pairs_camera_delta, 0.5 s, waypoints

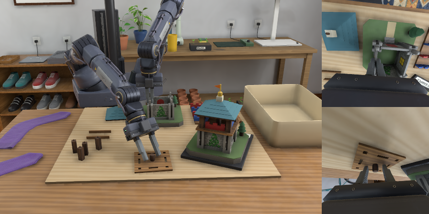R -32 163 1050, 38 90 -20, 82 -23 53, 41. L -47 -25 1337, 2 92 38, 100 -3 1, 5. Base. Camera 588, -2 -92 -38

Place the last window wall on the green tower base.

R: position x=+0 y=+0 z=+0 | L: position x=+0 y=+4 z=+2 rotation rx=+0.2 ry=+0.2 rz=+0.2 grip=-5 | base forward=+0 left=+0 turn_left=+0.0
